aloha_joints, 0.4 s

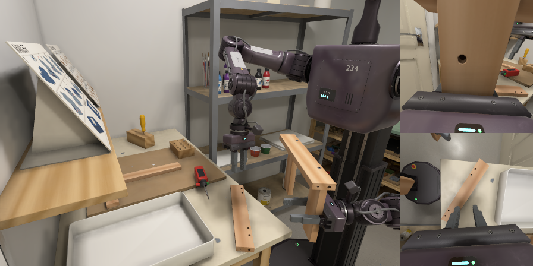R joints 109 34 -120 110 -55 6 67, 463 -83 176, 9 19 -98, 98 14 11, 30. L joints 35 59 -111 112 64 1 -135, 426 123 135, 86 -52 -2, -52 -86 0, 59. Torso joints 786. Base. Camera 890 482 574, -41 -84 -36, -90 44 -1
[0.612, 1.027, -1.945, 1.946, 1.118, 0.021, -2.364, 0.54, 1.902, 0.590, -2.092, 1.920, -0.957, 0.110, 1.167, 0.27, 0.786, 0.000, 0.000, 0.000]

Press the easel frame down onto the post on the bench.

[0.646, 0.984, -1.908, 1.942, 1.063, -0.045, -2.347, 0.45, 2.078, 0.433, -2.060, 1.804, -1.134, 0.379, 0.777, 0.01, 0.786, 0.000, 0.000, 0.000]
